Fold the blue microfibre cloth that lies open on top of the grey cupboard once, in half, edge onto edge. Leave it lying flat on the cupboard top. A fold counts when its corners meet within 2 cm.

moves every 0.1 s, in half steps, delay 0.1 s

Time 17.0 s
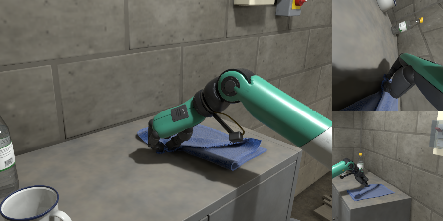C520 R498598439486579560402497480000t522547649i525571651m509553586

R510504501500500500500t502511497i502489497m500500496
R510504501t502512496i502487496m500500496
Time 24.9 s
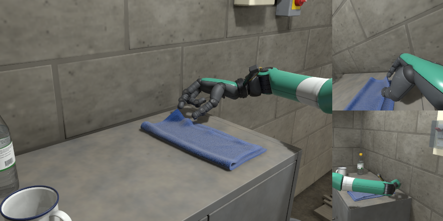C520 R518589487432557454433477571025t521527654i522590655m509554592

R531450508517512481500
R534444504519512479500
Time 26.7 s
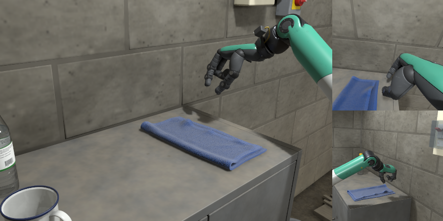C520 R535571487452588492456484588018t521532653i522586655m508554593

R470506506489532491500t500503499i500496499m500500499
R472508506489532491500t501508498i501492498m500500497
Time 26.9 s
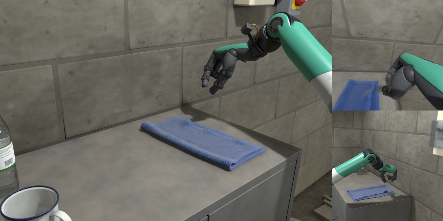C520 R531571488455589493466489593014t521534653i523583654m509554593

R472510506491532490500t500500501i500500501m500501500
R472510506492532492500t500503500i500498500m500500499
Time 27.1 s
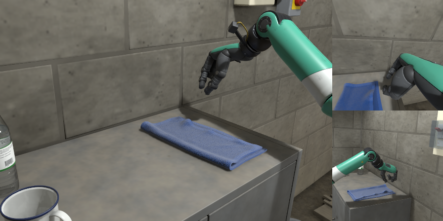C520 R529572488457590495477494597008t522538652i523579653m508554591

R472512504492530492500t499494501i499504501m500500502
R472514504489530491500
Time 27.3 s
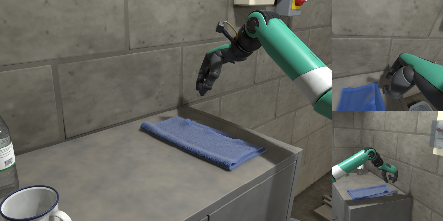C520 R525574489459591497489498599010t522537653i523581654m509554591

R472516506489530491500
R474516505489532491500
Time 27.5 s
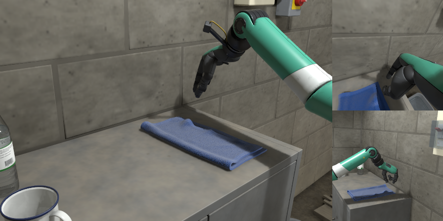C520 R523575490462592498501503600014t521534653i523582654m509554593

R476518505489532491500
R478520503489530491500
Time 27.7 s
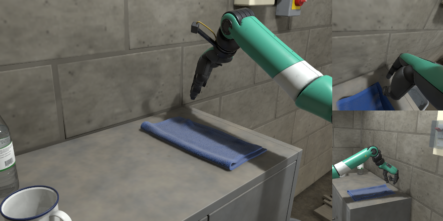C520 R520577490464593498514507599015t521533653i523583654m509554593

R480520503489530491500
R480520505491530490500
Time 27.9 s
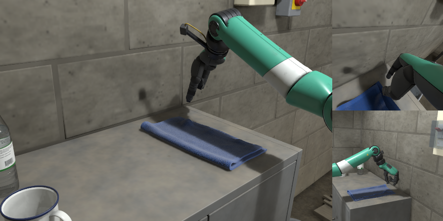C520 R518580491467594498526511596016t521533653i523583654m509554593

R480524503491530490500
R482526503490530493500
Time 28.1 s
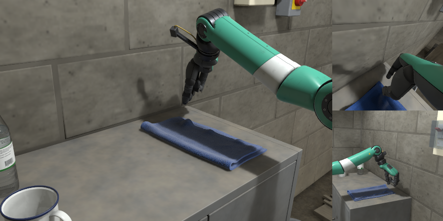C520 R516583491471596498537513592016t521533653i523583654m509554593

R484532503492524494500
R486540503496516494500
